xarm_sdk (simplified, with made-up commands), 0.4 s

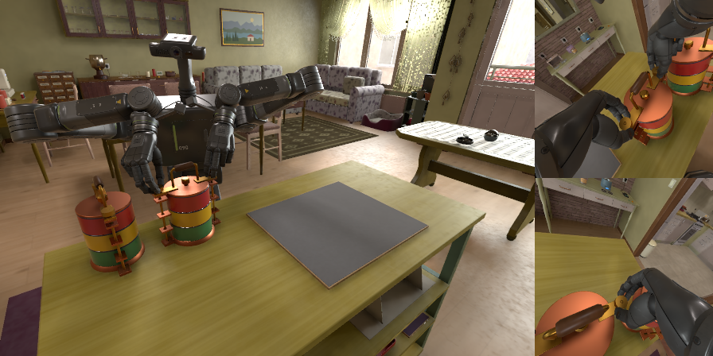R 506 -128 183, 10 19 -98, 89 -46 0, 18, tips 15 30 124, 23 64 125, 6 63 125, -10 40 58, -21 40 53. L 448 18 182, -5 -20 -98, -97 23 0, 18, tips 17 -31 124, 24 -64 125, 5 -64 125, -10 -40 58, -21 -40 53. Base. Camera 1186 -70 508, -85 30 -43, 33 94 1
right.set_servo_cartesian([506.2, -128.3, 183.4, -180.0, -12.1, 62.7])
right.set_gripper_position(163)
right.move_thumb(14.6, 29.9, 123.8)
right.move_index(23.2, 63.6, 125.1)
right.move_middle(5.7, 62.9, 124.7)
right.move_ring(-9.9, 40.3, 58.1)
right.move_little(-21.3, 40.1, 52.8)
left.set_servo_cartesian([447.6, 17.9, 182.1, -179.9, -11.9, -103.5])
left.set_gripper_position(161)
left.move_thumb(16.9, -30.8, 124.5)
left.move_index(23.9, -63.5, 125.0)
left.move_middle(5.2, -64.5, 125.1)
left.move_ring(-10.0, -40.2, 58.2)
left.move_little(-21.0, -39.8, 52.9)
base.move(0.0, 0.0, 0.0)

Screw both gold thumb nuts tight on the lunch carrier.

right.set_servo_cartesian([506.6, -128.4, 183.3, -180.1, -12.1, 56.1])
right.set_gripper_position(34)
right.move_thumb(16.8, 50.9, 116.7)
right.move_index(21.7, 52.7, 121.1)
right.move_middle(5.5, 53.4, 120.9)
right.move_ring(-10.6, 41.8, 56.6)
right.move_little(-20.9, 40.7, 51.9)
left.set_servo_cartesian([448.2, 18.6, 182.9, -180.0, -12.0, -108.1])
left.set_gripper_position(30)
left.move_thumb(14.0, -52.9, 116.3)
left.move_index(21.8, -53.5, 121.9)
left.move_middle(6.2, -51.7, 120.2)
left.move_ring(-10.6, -41.9, 56.3)
left.move_little(-20.7, -40.9, 51.7)
